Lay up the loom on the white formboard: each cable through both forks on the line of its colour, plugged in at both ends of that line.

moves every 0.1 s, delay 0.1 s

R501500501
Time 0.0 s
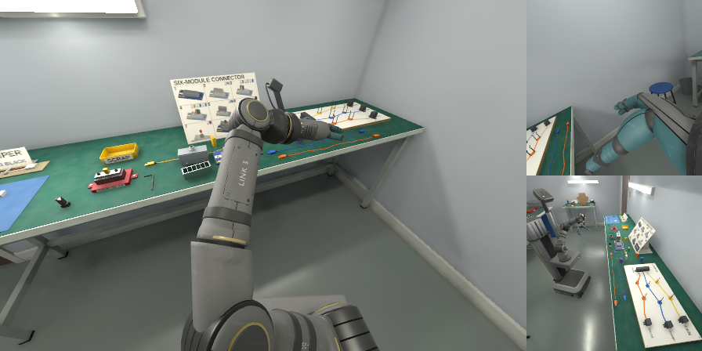C542 R536554354540542581589502455081t513490603i518589604m503590605e489572257

Re506494496
Re517484492
R501500500e528474488
Re536469488
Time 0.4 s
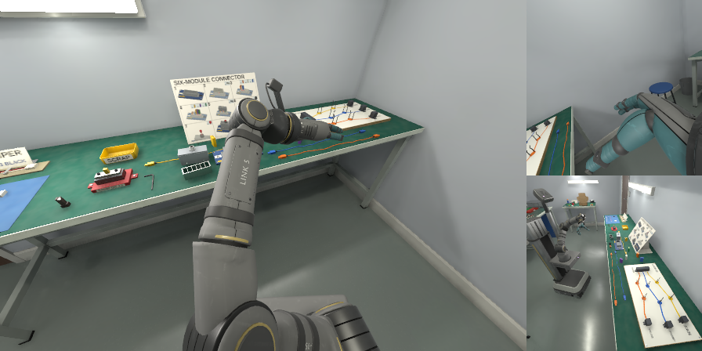C542 R536554354540542581589502455081t513490603i518589604m503590605e490571257

Re541468490
Re545469494
R501500501499499499500t500502501i500498501m500498500e546472497
R501504501494493495500t500507501i500493501m500492500e538480492
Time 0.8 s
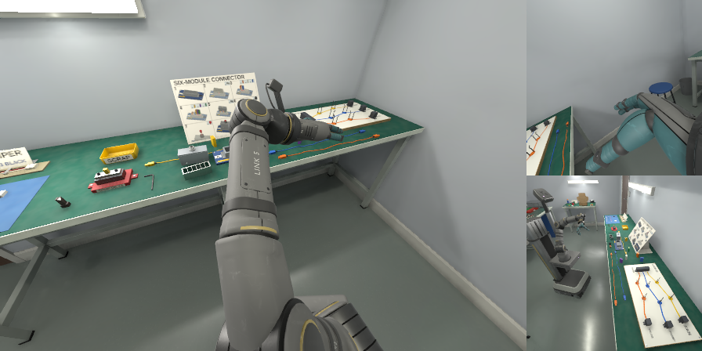C542 R536554354540542581589502455081t513490603i518589604m503590605e501562253

R500509500488486489500t500511501i500489501m500488500e531487484
R500514500483480484500t500513500i500488500m500488500e528492477
R499517499480476482500t500504501i500499500m500499500e528495474
R499518499479475481500t501519500i500489501m500494500e524498474
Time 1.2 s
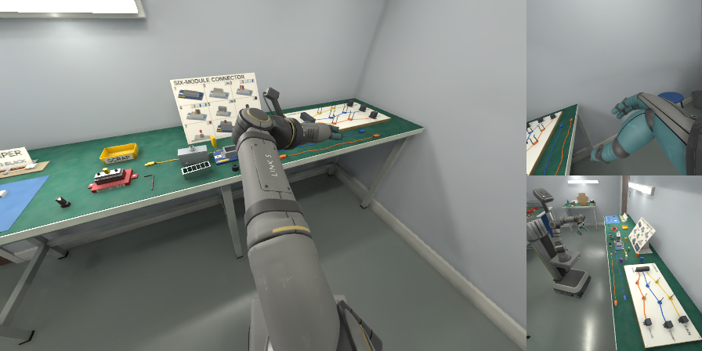C542 R536557354534548581594488468062t513502605i518576605m503577605e512557249

R499518499478474481500t500503500i500496500m500496500
R498518500478474480500t500513499i500491500m500495500
R498518500478474480500t499495499i500504499m500499500
R498518500478474480500i500502500m500499500
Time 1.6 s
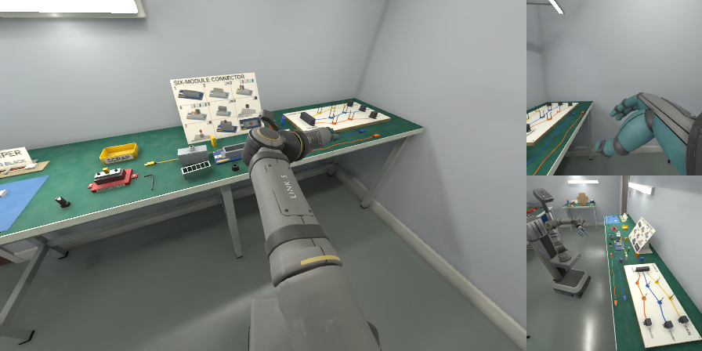C542 R535562353523560576594465499046t513513605i518570606m503573605e518556242

R498518499479474480500
R498518499479474480500t500497500
R498518499479474480500
R498517500478474480500
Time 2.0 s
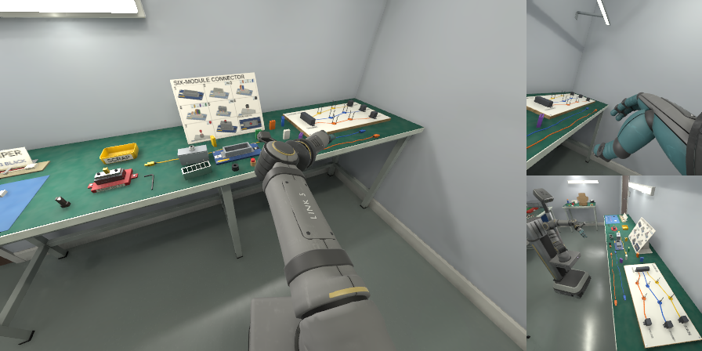C542 R534568353518572567581450532054t512506604i518573606m503573605e522558235

R498517500478474480500
R497518501478474480500
R497518501478474480500
R497518500478474480500
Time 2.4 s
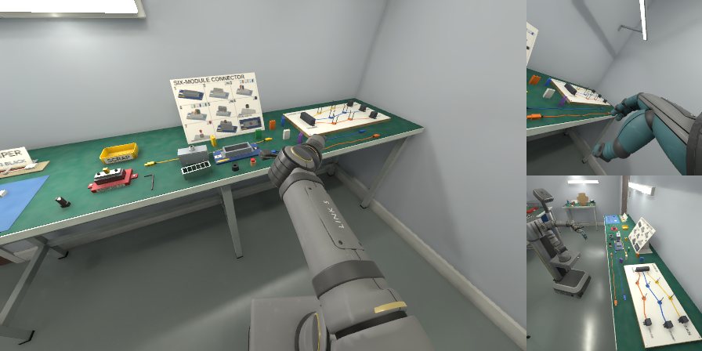C542 R533574352517582554557447563054t512506605i518572606m503573605e528558233

R497518500478474480500
R496518500478474480500
R496519500478474480500
R496519501478474480500
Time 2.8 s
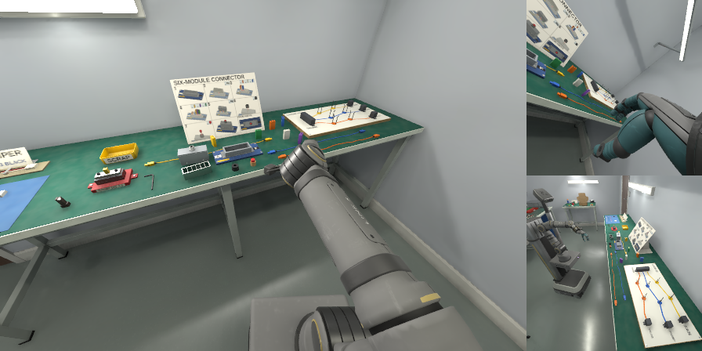C542 R532579351522589540527455585054t512506605i518572606m503573605e535556233

R496519500478474480500
R496519500478474480500
R496519500478474480500
R495519500478474480500
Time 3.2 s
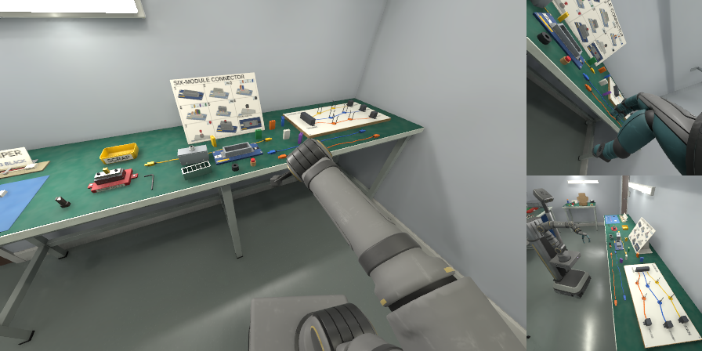C542 R531584351531591528499471596054t512506605i518572606m503573605e541555237

R496519500479475481500
R497514500484480485500
R498509500
hold
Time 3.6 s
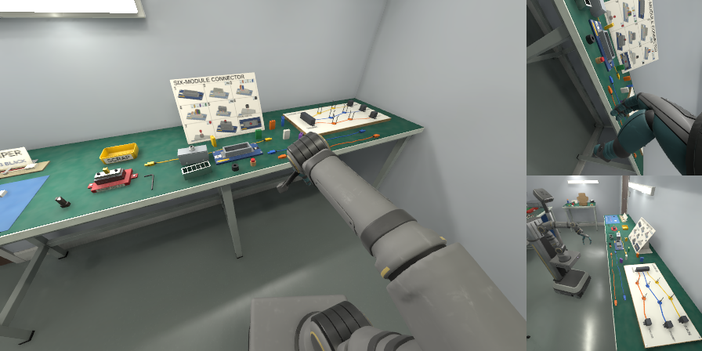C542 R530590350544588517469497595054t512506605i518572606m503573605e544553243

hold
hold
hold
hold
B502497501
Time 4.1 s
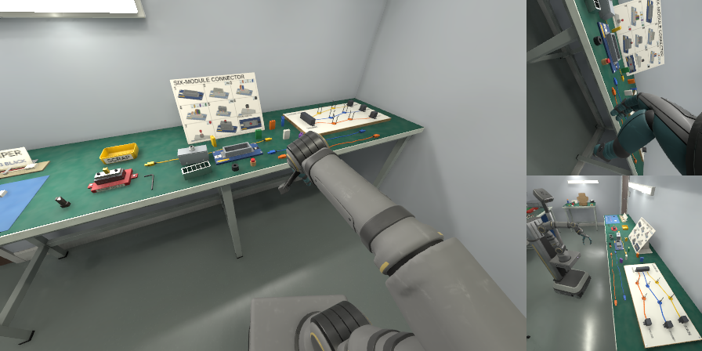C542 R529591350545588517466500594054t512506605i518572606m503573605e544553244

B505492503
B509486506
B513479508
B517473510
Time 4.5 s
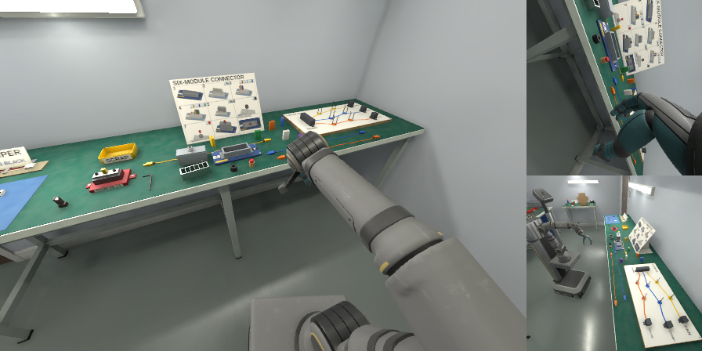C542 R530591350545588517466500594054t512506605i518572606m503573605e543553244

B521467512
B524462515
B528456517
B531452519
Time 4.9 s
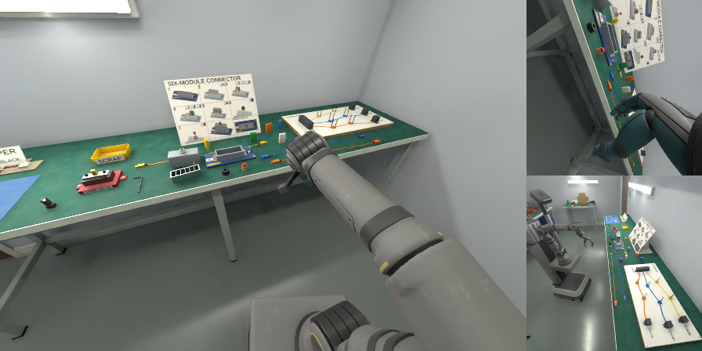C542 R530591350545588517466500594054t512506605i518572606m503573605e542553243

B534448520
B536444522
B538441523
B540438524
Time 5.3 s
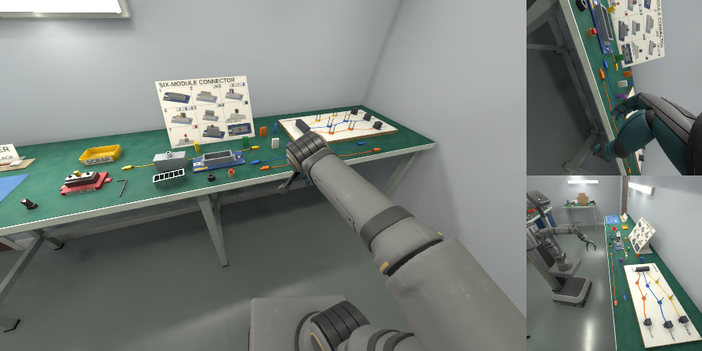C542 R530591350545588517466500594054t512506605i518572606m503573605e541553242

B542437525
B542435525
B543434526
B542434526
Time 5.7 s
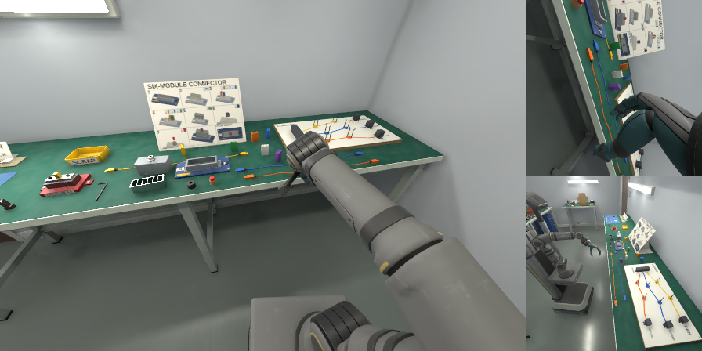C542 R529591350545588517466500594054t512506605i518572606m503573605e541553242

B542435525
B541437524
B541438524
B539441524
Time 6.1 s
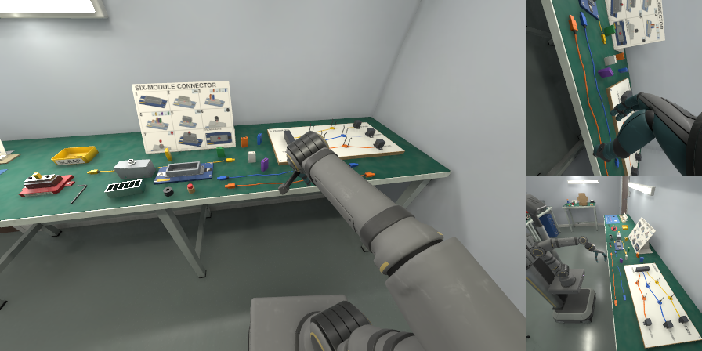C542 R529591350545588517466500594054t512506605i518572606m503573605e544553244

B537444522
B534448520
B531451519
B528456517
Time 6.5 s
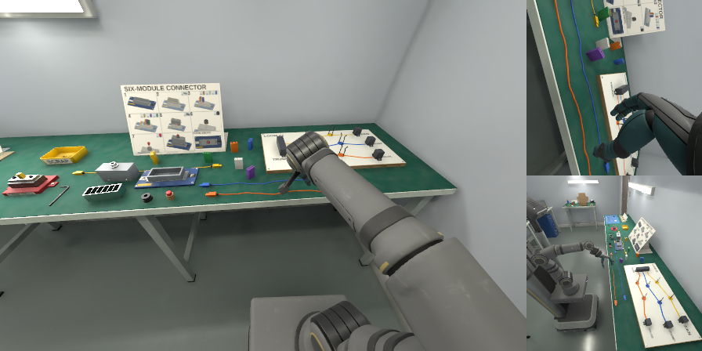C542 R529591350545588517466500594054t512506605i518572606m503573605e541553243

B525461515
B521467513
B517473511
B513479508
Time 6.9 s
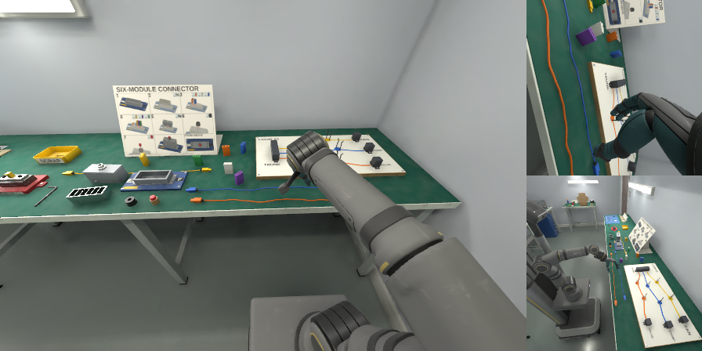C542 R529591350545588517466500594054t512506605i518572606m503573605e542553243

B509485506
B505491503
hold
hold
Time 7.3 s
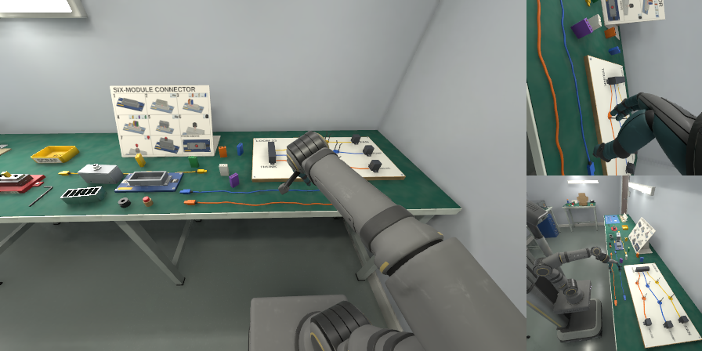C542 R529591350545588517466500594054t512506605i518572606m503573605e544553244

hold
R516504499500504500500t500504500i500498500m500496500
R533508498500508500500
R547511496500511500500i500498500
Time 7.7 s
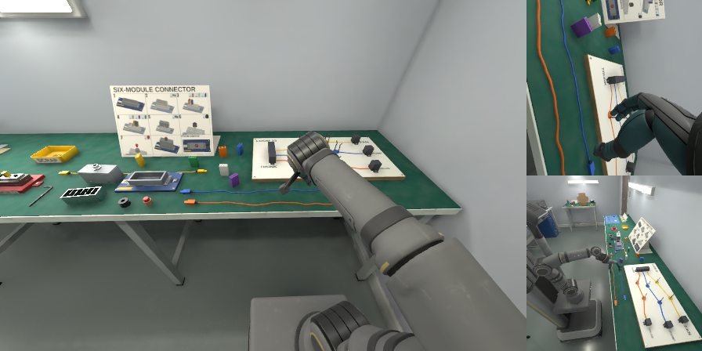C542 R531591350545588516467500594051t512508605i518572606m504571605e544553244

R554512496500513500500i500497500
R555513495500513500500t501507499m500497499
R556514495500513500500t500501500i500500499m500499500
R556513495500513500500t500499500i500500499
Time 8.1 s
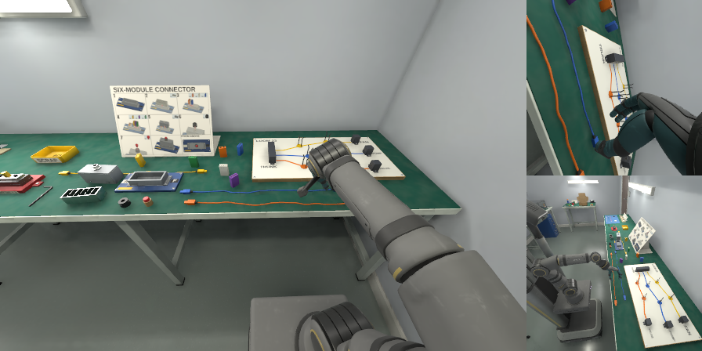C542 R544594349547588511478500597045t513511604i518569606m504568605e544554241

R557514495499513500500m500501500
R557513495499514500500
R554513495499513499500
R540510497500510499500
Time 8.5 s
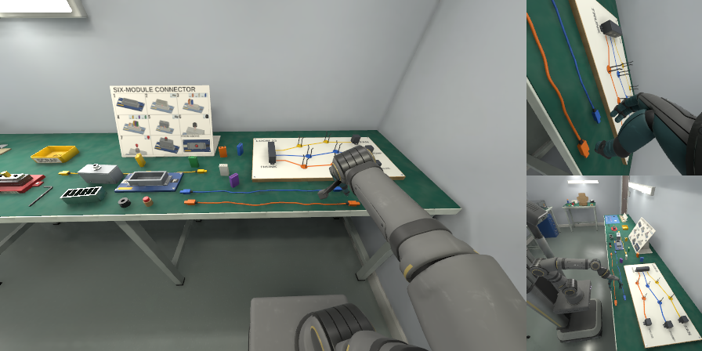C542 R561598347547588504491500600045t513511604i518569605m504568605e543554240

R524506498
hold
hold
hold
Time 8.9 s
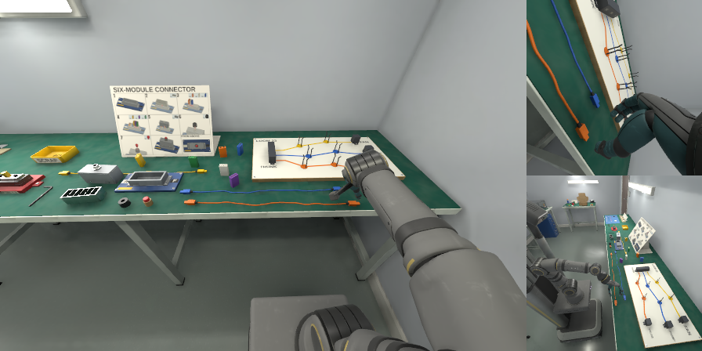C542 R571601345548588500500500600046t513510604i518569605m504568605e542554241

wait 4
R501500502
hold
hold
hold
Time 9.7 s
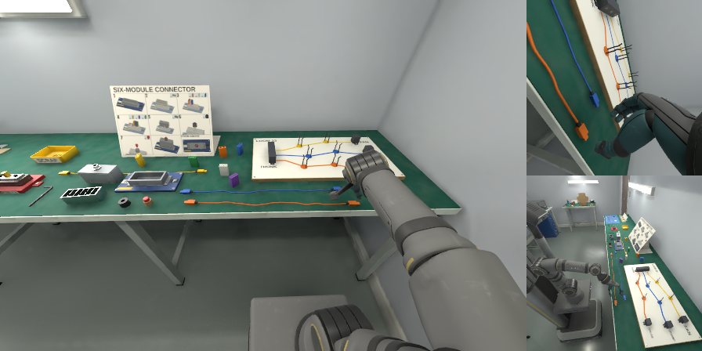C542 R571601346548588500500500600046t513510604i518569605m504568605e542553242

hold
R504511501500500507500t500505500i500495500m500495500
R507523501501501514500
R510532501501501520500t500505500i500495500m500495500
R511533501501502522500t500504500i500495500m500495500
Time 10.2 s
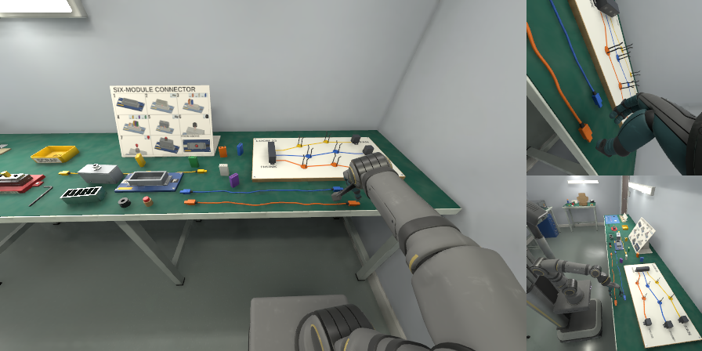C542 R572605346542591500500499600038t513514604i518565605m504564605e543553242

R510531501501501521500t500504500m500496500
R509527501501501518500t500504500i500496500m500496500
R506521501501501514500t500504500i500496500m500496500
R504516501501501510500t500504500i500496500m500496500
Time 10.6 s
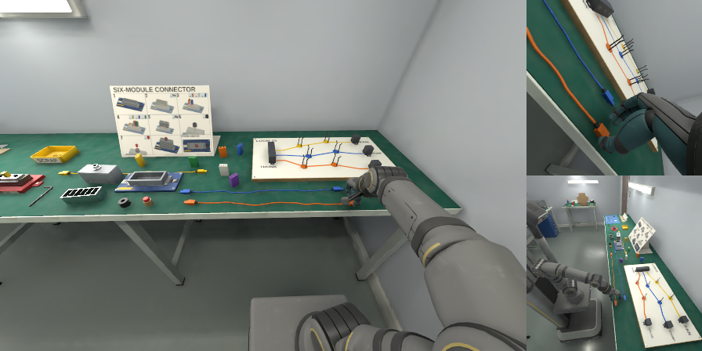C542 R574613346524597501501499600029t513518604i518560605m504560605e546553245

Rt500504500i500496500m500496500
Rt500504500i500496500m500496500
R501502500t500505500i500496500m500496500
Ri500496500m500496500
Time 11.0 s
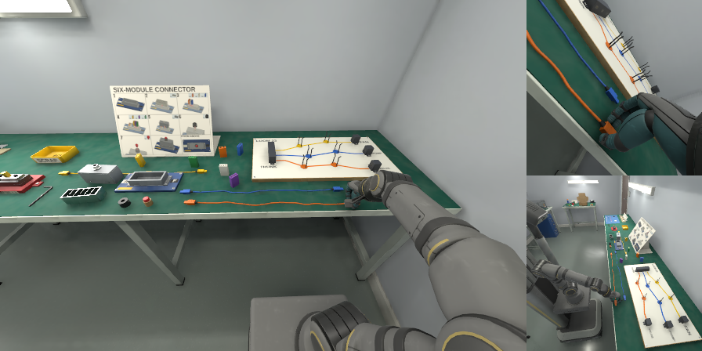C542 R575617346516599502502498600020t513522605i518555605m504555605e548553246

Rt500505500i500496500m500495500
Rt500505500i500496500m500495500
Rt500501500i500501500m500499500
Rt500509497i500496498m500498498
Rt501516494i500491496m500496497
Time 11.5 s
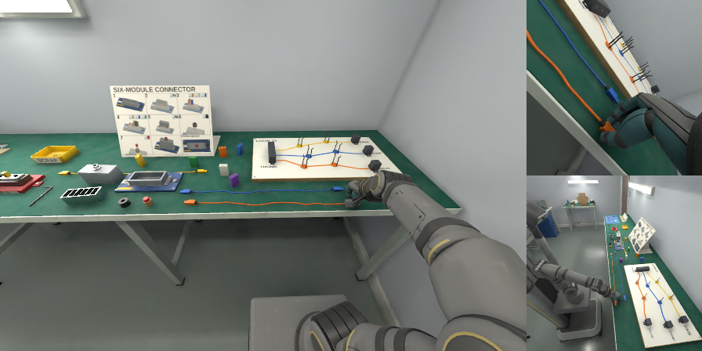C542 R575617346515599502502498600013t513525605i518551605m504551606e548553246

Rt502521492i499488496m500493497
R500497501t502519493
R499483501499499497500i499488496
R499465500499499493500
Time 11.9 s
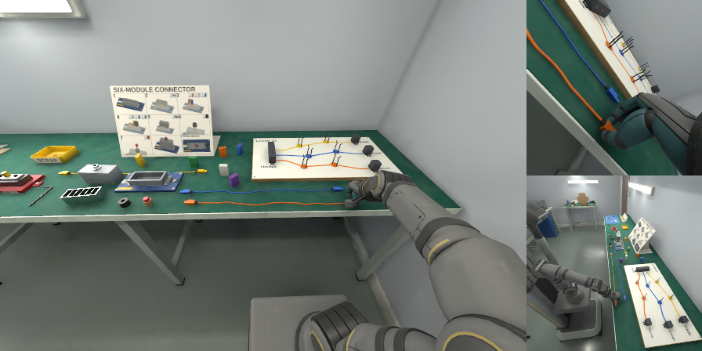C542 R575617346515599502502498600011t513528604i517551605m503551605e548553246

R499449500499499486500
R499441499499500478500
R499442498499500473500
R500445497499501469500e489501492
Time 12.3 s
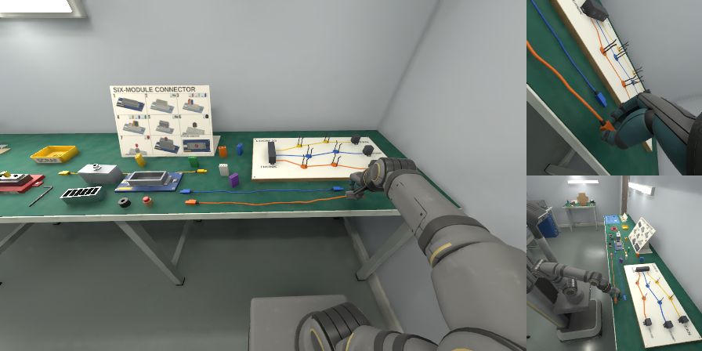C542 R575605346526597501501499600011t513527604i517551605m503551605e546553243

R501443497499501468500
R502438497499502467500
R503431497499501468500
R501425498500501471500
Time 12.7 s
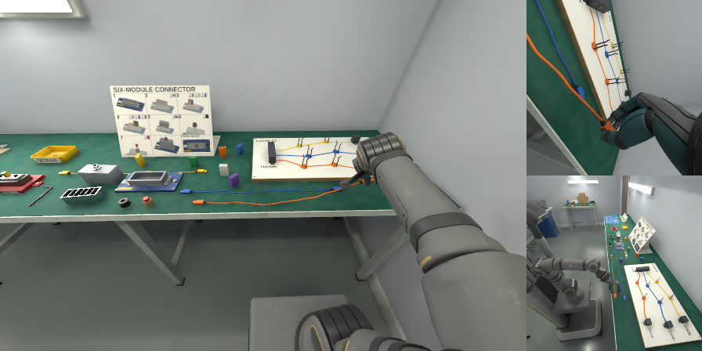C542 R576588345555584499501500600011t513527604i517551605m503551605e543554241

R493423504500500477500
R481427511500498483500
R463446523500496490500
R447468533500494494500
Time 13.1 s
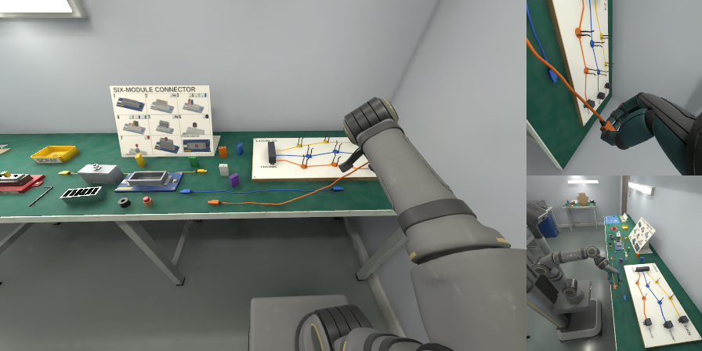C542 R575565345575566499502500600011t513527604i517551605m503551605e541553244

R437493541500492498500
R432510543500491500500
R431522542500490502500
R430529540500490503500
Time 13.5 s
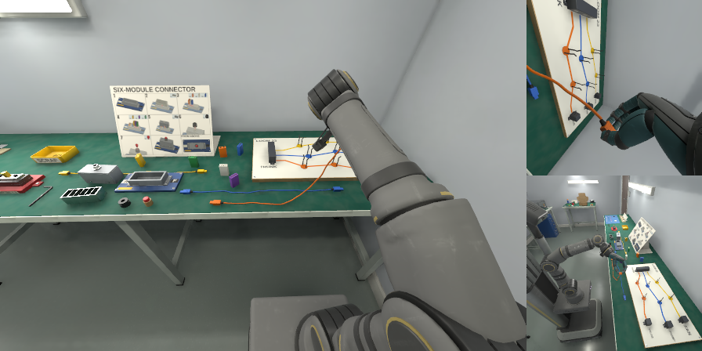C542 R559558356578563504495500600011t513527604i517551605m503551605e539551254

R430534536500490503500
R430538532500490503500
R432543528499490504500
R435548526499490504500
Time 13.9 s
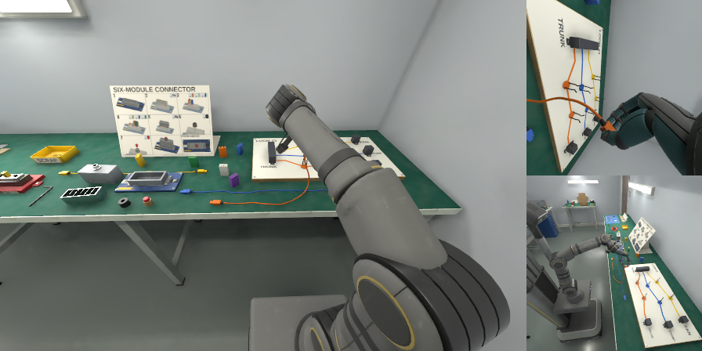C542 R538567367576565511485500599011t513527604i517551605m503551605e536551264

R445555529499489504500t501519493
R459559533499489503500
R488558537500490502500
R517551540500492501500
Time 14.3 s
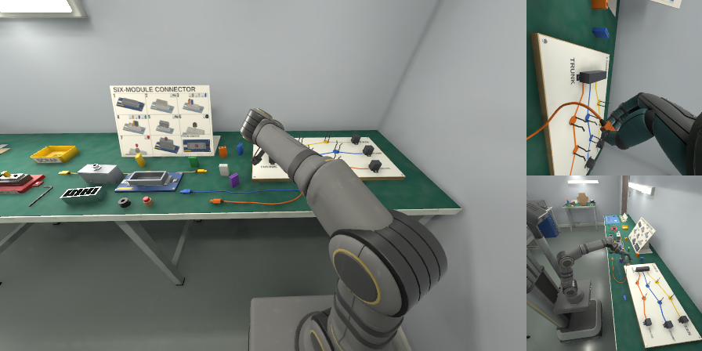C542 R520582376572567519475500597011t513527604i517551605m503551605e532552273

R542537538500490501500
R555524534500487501500
R558512530499480501500
R556506528500474501500
